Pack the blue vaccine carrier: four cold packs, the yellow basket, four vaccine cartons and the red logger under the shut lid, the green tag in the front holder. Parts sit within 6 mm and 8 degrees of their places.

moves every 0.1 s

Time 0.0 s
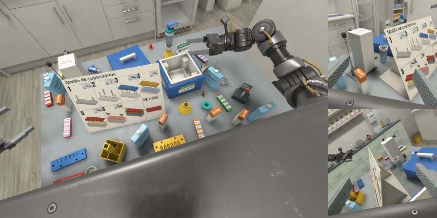C563 R522609382401511497501532595110e607598322 L363626306550518585582524447110e345572195 E483563

R500500500500500500460
R502502500500501499460
R506505500501502498460
R513510501502505495460
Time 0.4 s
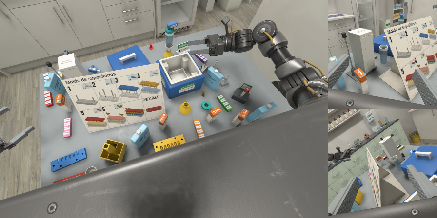C563 R523611382401513499504531595076e608598321 L363626306550518585582524447110e345572195 E483563

R519515503503508492470
R524520503504510490500
R527522503504512489500
R528523503503512488500
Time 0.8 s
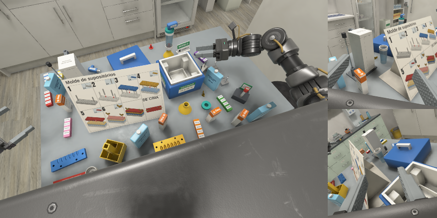C563 R533619383405527515522524595053e616599314 L363626306550518585582524447110e345572195 E483563

R528523504502512487500
R527522504501512487500
R528523503501513487500
R528522503500513488500
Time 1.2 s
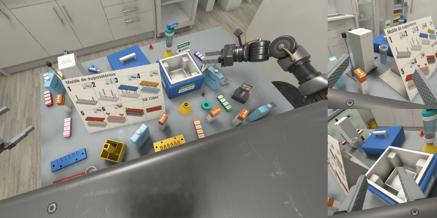C563 R545628385416544532542516589053e624598305 L363626306550518585582524447110e345572195 E483563

R529522503499514488500e512500482
R530522503499514487500
R530523502498514487500
R529522503498513487500
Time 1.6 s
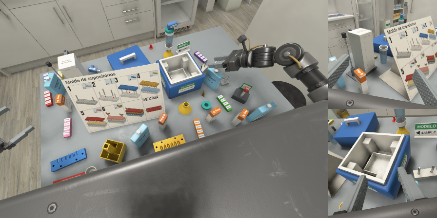C563 R557637386432558546561509579053e629597299 L363625306550518585582524447110e345572195 E483563

R529523502497514488500
R528521502496513489500
R525519501496512490500
R519514501497509492500
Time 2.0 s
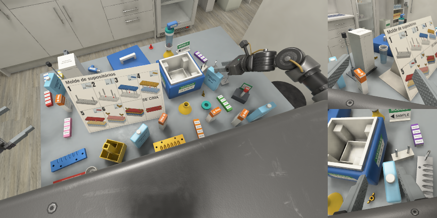C563 R568646387451569553575502566053e631595296 L363625306550518585582524447110e345572195 E483563

R512509500498506494500
R507504501499504497500
hold
hold
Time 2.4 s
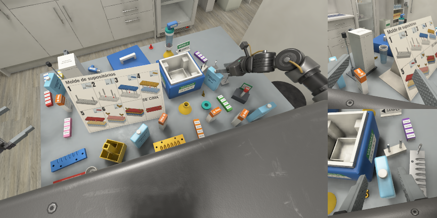C563 R570647387456572554578500563053e631595296 L363625306550518585582524447110e345572195 E483563

R499501500
R497506502
R495511504500499500487
R493516506
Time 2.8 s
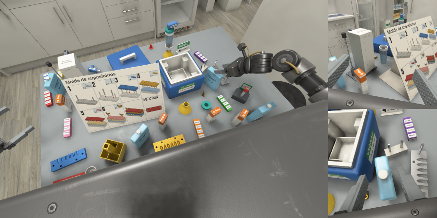C563 R569650389456572554577500563045e630597296 L363625306550518585582524447110e345572196 E483563

R494519507
R495520506
R497518504
R498514502
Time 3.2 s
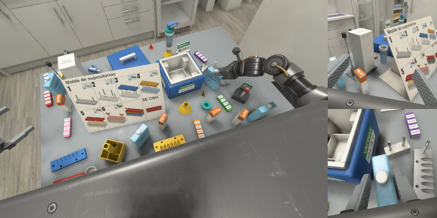C563 R567658391456572554577500564040e625601298 L363625306550518585582524447110e345572195 E483563

R499509501
hold
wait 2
R500500500500500500460
hold
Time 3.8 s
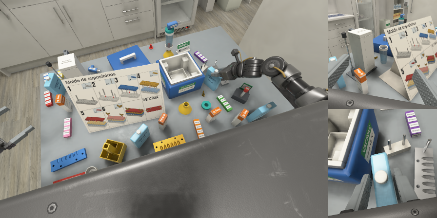C563 R567660391456572554577500564040e624603298 L363625306550518585582524447110e345572195 E483563

hold
hold
hold
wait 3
R500496500e499501499
